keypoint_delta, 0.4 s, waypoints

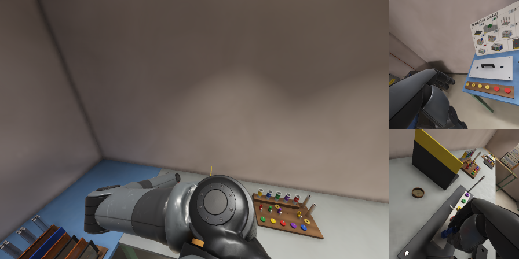R -83 761 479, -12 99 5, 99 12 -11, 5, tips 17 36 123, 25 59 125, 6 55 124, -14 43 56. L -411 489 -357, 0 100 -1, 80 1 60, 96, tips 17 13 122, 29 -106 123, 6 -107 125, -18 -107 121. Base. Head -68 28. Camera 836, 0 47 88, 100 0 0

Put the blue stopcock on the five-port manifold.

R500513501504501499494499500t502519492i499488495m500491496r500500500 L500500500 B500500500
